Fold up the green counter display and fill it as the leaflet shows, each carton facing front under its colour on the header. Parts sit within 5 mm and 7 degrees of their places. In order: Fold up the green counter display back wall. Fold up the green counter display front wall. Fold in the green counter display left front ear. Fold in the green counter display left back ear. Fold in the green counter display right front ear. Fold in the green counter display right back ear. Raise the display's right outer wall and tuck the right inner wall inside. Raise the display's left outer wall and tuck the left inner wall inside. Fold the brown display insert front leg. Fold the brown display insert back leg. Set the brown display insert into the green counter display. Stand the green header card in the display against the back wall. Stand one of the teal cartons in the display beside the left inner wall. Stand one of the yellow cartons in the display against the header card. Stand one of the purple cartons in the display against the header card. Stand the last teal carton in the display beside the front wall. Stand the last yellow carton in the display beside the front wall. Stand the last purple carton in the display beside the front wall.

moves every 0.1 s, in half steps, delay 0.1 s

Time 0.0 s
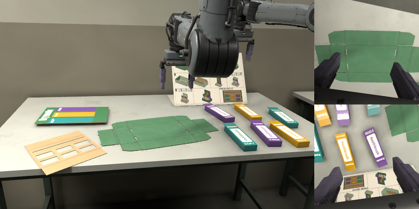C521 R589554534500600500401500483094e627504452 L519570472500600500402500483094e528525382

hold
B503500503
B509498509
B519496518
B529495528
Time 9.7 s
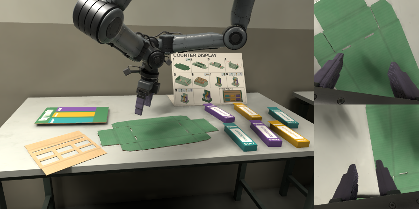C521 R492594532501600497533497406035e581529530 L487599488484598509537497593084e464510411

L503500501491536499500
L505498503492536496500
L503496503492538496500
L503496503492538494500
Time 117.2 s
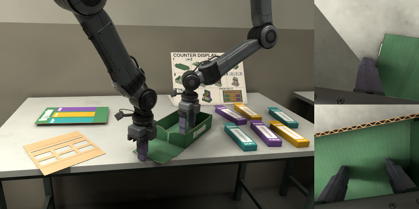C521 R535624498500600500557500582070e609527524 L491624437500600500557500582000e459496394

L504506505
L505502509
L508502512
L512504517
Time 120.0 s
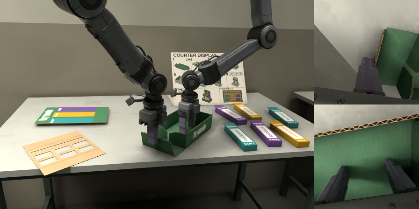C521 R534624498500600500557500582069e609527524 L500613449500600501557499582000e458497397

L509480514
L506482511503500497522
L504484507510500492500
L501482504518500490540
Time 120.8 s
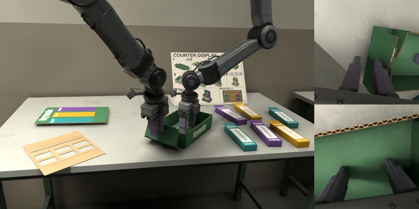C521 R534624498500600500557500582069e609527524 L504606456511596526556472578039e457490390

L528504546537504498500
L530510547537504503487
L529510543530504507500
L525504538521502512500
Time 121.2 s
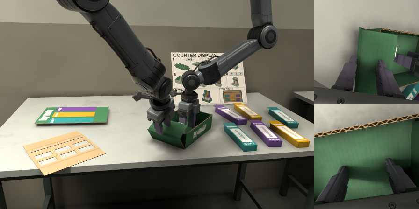C521 R534624498500600500557499582069e609527524 L510607465511586550559454566037e462496390

L510506530509498520500
L496516527499496528504
L487522523494494527500
L488514515494492521500
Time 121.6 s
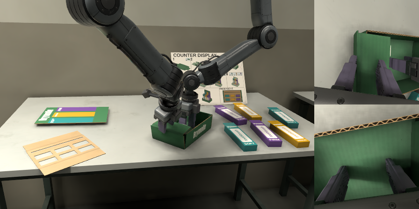C521 R534624498500600500557500582069e609527524 L511609471495585552565463567037e469504393

L487510506494492519500
L490510508494492519500
L489510506494492519500
L489514506494492519500
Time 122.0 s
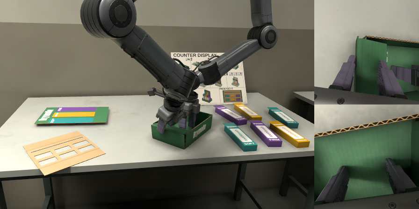C521 R534624498500600500557500582069e609527524 L509610472481585548565474571041e475509395

L485518507494492519500
L485520507492490520500
L487524500492488526500
L485528501491486530490
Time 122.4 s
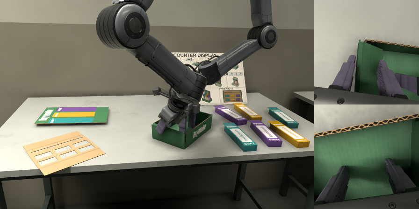C521 R534624498500600500557500582069e609527524 L508613474465583544563486576042e484516400

L484520497493484530500
L488508496496486525480
L493504492497492516500
L492504490498498507464
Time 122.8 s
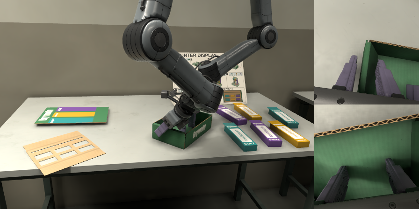C521 R534624498500600500557500582069e609527524 L506616473448577537557499582022e495522407

L491502491
L493502492
hold
hold
hold
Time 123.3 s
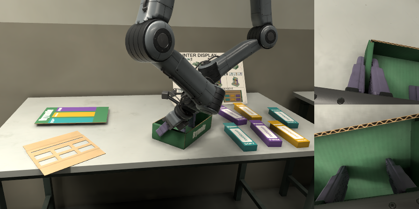C521 R534624498500600500557500582070e609527524 L505616473447576537557500582012e495522406

L493506492500500500507e491500503
L493512492
L493514492
L493518492
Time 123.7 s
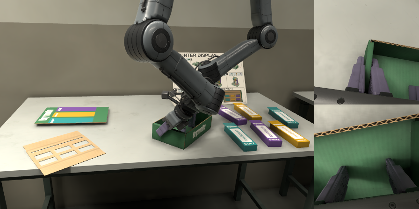C521 R534624498500600500557500582070e609527524 L505616473447576537557499582013e495522407

L493520492
L493522492497500499507
L493524492
L493522492
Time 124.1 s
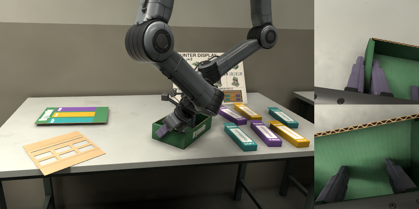C521 R534624498500600500557500582070e609527524 L505618473448577537557500582014e495523408

L494522494
L494524494
L492526494
L492526494
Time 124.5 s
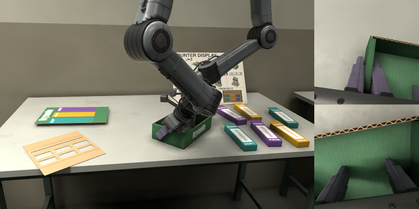C521 R534624498500600500557500582070e609527524 L506619472450579535557499582014e494522407

hold
hold
L490522495
hold
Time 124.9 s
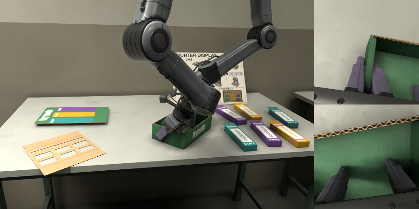C521 R534624498500600500557500582070e609527524 L506620472451580535557499582014e494522407

hold
L490522495506500511516
hold
hold
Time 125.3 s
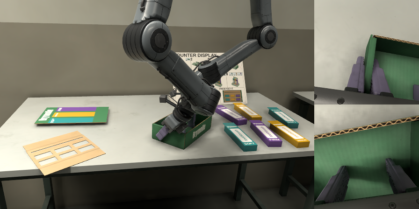C521 R534624498500600500557500582070e609527524 L506620472451580535557499582013e494522407

hold
hold
hold
hold
hold
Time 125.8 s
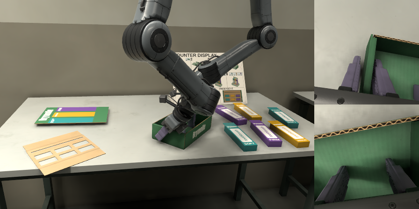C521 R534624498500600500557500582070e609527524 L506620472452581534557499582029e494522407

hold
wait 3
L489516497
L489506497
L491492497
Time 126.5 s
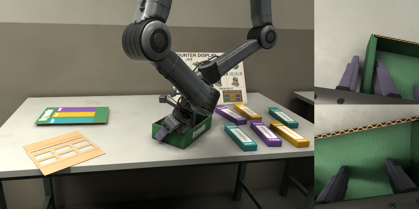C521 R534624498500600500557500582070e609527524 L506620472451580534556500583029e494522407

L492474496505502509500
L498464494503502503500
L502474499503502501500
hold
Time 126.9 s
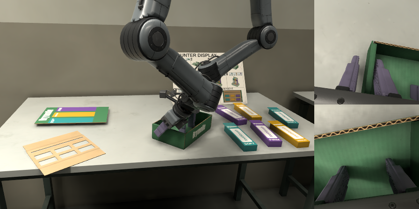C521 R534624498500600500557500582070e609527524 L505614471450579535557500582029e493521405

hold
L500502500500500500500
hold
R503510503 L502498499499500498500
R503496503 L505482496492500490500
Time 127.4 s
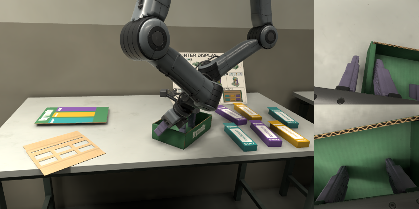C521 R534624498500600500557500582070e609527524 L505614471450579535557500582029e492521405

R503478503 L510466492484500478500
R498446501 L514460491480500473500
R498422501 L515462489480500471500
R501414502 L520470489479500469500
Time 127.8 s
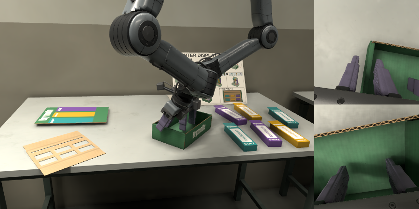C521 R534616498500600500557500582070e611527530 L508607469464590525557500582029e484516399

R500418500 L517478488482500472500
R500450500 L510488492489500485500
R502484499
L504500499499500498500
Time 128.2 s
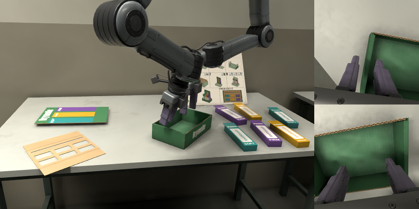C521 R534602498500600500557500582070e611527537 L510602468478596515557500582029e480512396

Le494496500
hold
hold
L501502502
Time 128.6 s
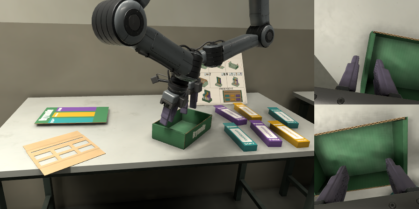C521 R534602498500600501557499582070e611527537 L511602467479597515557500582029e479512396

hold
R510490492499504504468 L487496485504494499510
R530474477496510512500e525492523 L463488459508482497500
R544458468492516520500e541484535 L441486437509474497500
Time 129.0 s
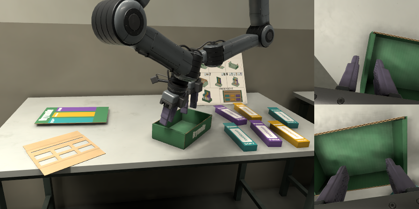C521 R536600497498600500559501581070e614526540 L508601465479596516554498584029e477508391

R552446466489520523500 L427486432511468496500
R549442475485522524500 L416488437513464494500
R537446485480522523500 L410494444510464492500
R526448496476520523500 L406500447509464491500
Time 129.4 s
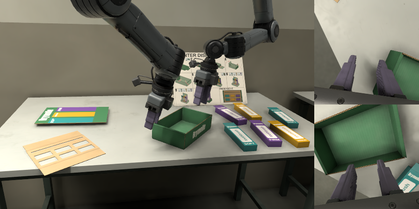C521 R547588491480598491568520570038e628519547 L491599451478596518531489594039e468490379

R515452508473518521500 L405506454509464491500
R506456517470518518500 L399510464507464489500
R496458525468516517500 L396512471504462488500
R489462531466512513500 L393516475502462487500
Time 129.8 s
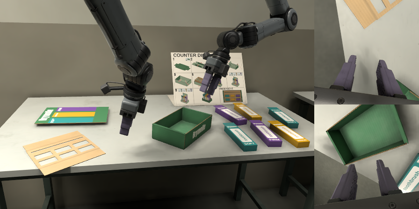C521 R549578493463590476573544553038e644506556 L470600442480596518504482598039e461477376

R485468537466510511500 L396520478500464487500
R478472541463510510500 L395522482499464485500
R473474545460508507500 L396526486497464486500
R468478549461506504500 L395526489496464487500
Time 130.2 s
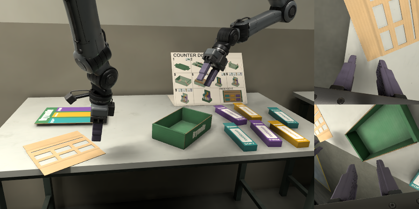C521 R545570501453577457571562533038e643498572 L446605437485598514474483595039e458477380

R466482549461506504500 L396528492495464485500
R463484548461506504500 L397528494493466485500
R461484549461504504500 L399530495491466486500
R461486549461504502500 L411528498489468487500
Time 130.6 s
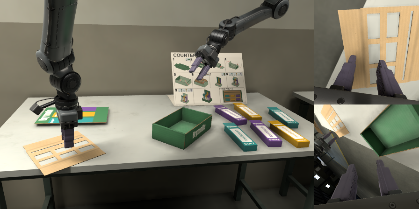C521 R538566512448560439570571510038e638495581 L423611435493600507448491585039e454487390

R461488549461504502500 L425522497490474489500
R461488547461502502500 L449514498493482492500
R460488545461502502500 L478506497
R459490543461504504500
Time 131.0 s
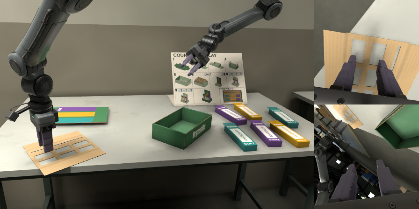C521 R529564523446539426569571487038e631499583 L409615435501600501434500575039e451494402

R464494537463504504500
R465496535463502504500
R465496535461502504500
R466496532461504504500
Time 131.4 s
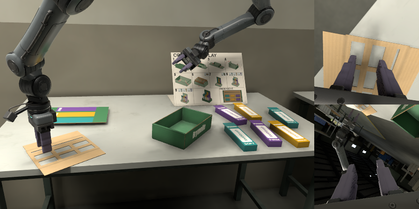C521 R521562531443515419566566466038e621506582 L409615435501600500434500575039e451494402

R469498527462506506500
R472500524464506506500
R473500521464506506500
R478500518466506507500
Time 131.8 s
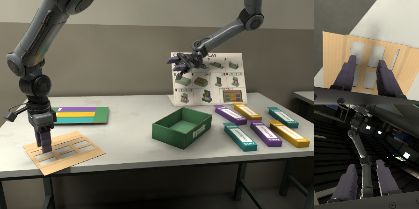C521 R514562537440489421562556445038e609512580 L409615435500600500434500575039e451494402

R485502511475506506500
R491502505486504503500
R496500501494502502500
R500500500
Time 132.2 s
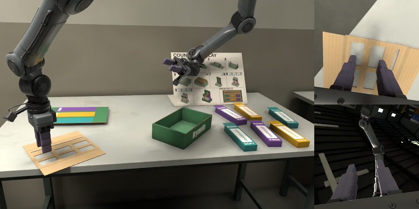C521 R511562539438474426558548434038e603514578 L409615435500600500434500575039e451494402

hold
hold
L500528500
L499552498498500501500
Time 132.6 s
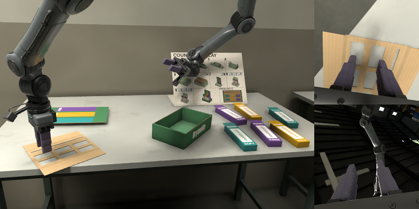C521 R511562539438474426558548434038e603514578 L409617435500600500434500575039e452495404

L503546501
L500528500
L497516497
L500510500
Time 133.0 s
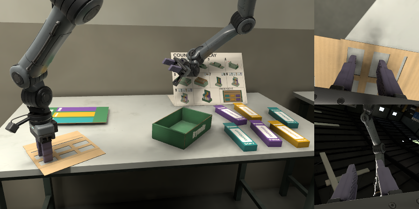C521 R511562539438474426558548434038e603514578 L409625435500600500434501575039e453500410

L500506500501498502495
hold
hold
hold
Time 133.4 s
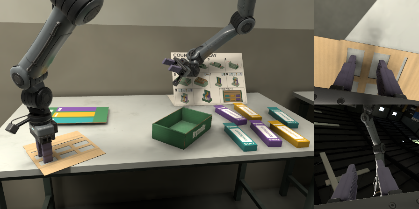C521 R511562539438474426558548434038e603514578 L409625435500600500434500575039e453500410

hold
L502506499500500500495
hold
L502506499500500500495
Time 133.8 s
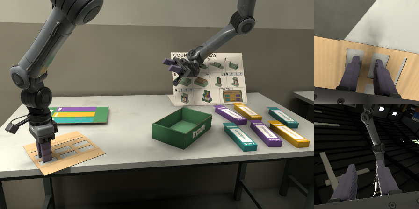C521 R511562539438474426558548434038e603514578 L409625435500600500434500575029e453500410

hold
L502506499500500500495
hold
L504506499500500500495
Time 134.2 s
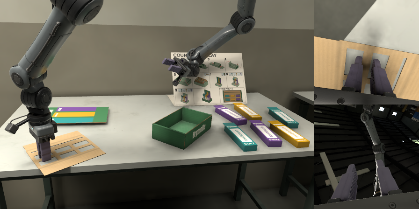C521 R511562539438474426558548434038e603514578 L409625435500600500434500575019e453500410

hold
L504506499500500500495
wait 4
L503494501
L504478501
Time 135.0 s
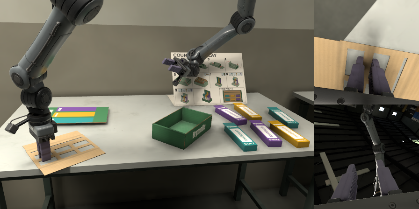C521 R511562539438474426558548434038e603514578 L409625435500600500434500575015e453500409

L499452498
L503438501502502499500
L518446523508504493500
L541462547516506486500
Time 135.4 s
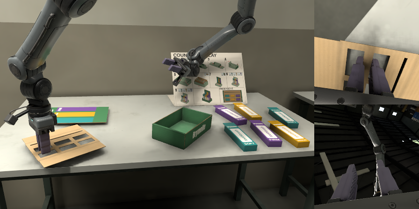C521 R511562539438474426558548434038e603514578 L410614435500600501434499575015e452493400

L557466565523508482500e495482485
L564460573528510478500
L566456577530510477500
L571456580530510477500
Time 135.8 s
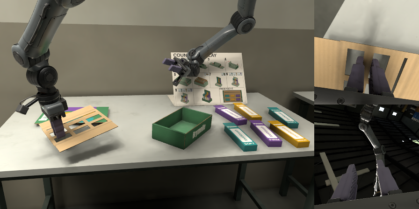C521 R511562539438474426558548434038e603514578 L423606450515597519439494579015e451489397

L569456580532510477500
L568456578533510479500
L568454578534510480500
L568454578534508480500
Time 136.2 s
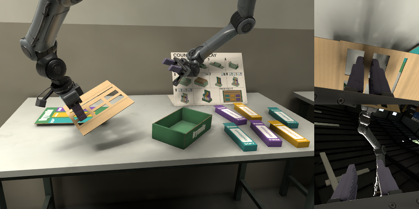C521 R511562539438474426558548434038e603514578 L438596467532586539443485581015e452489395

L568452578534508480500
L568452577532508481500
L566452577534508480500
R497498497 L566452577534508482500
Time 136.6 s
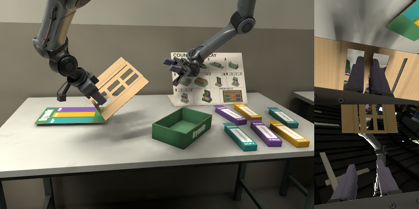C521 R511562539438474426558548434038e603514578 L453585485546569556445473579015e454493396

R482492478 L566452577534506482500
R464486455 L565450575534504482500
R447480435 L564450573535504484500
R441476429501498497500 L563452570533504485500
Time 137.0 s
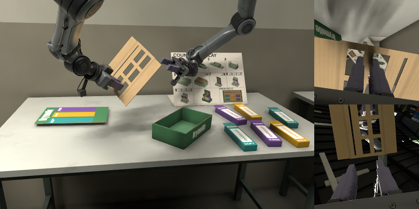C521 R506560533438474426558548434038e602518573 L468574502557545569444460573015e458499400

R449478441 L551460559527504487500
R465484459 L535472543520502491500
R482492478 L520484523511500494500
hold
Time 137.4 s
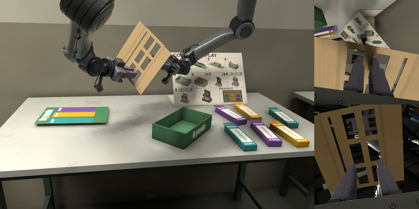C521 R496555521438475425559548435038e600521568 L478566513562527574442452566015e461504403

L500500500502500499500
hold
hold
R477490476499500503500
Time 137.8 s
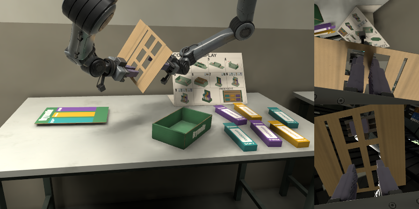C521 R496555521438475425559548435038e600521568 L478566514562526574442452565015e461504403

R457482453
R456480449499500503500
R468486462
R479490473
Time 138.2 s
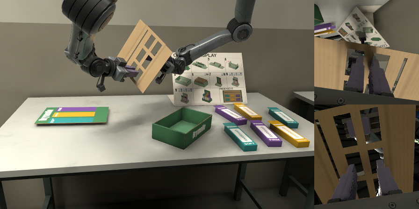C521 R488552512439473426558549435038e595523563 L478566513562526574442452565015e461504403

R482492478
R490496489
hold
hold
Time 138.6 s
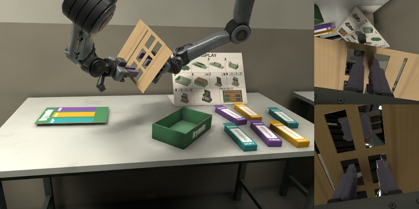C521 R485551508439473426558548435038e593524561 L478566513562526574442452565015e461504403

R501500502500500500494
R500500500
hold
hold
hold
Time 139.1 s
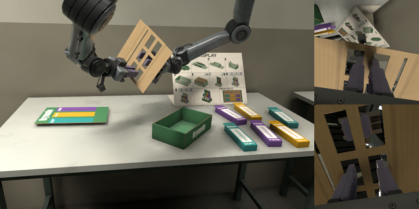C521 R485551509439473426558548435034e593524561 L478566514562526574442452565015e461504403

R500500500500500500494
hold
R500500500500500500494
hold
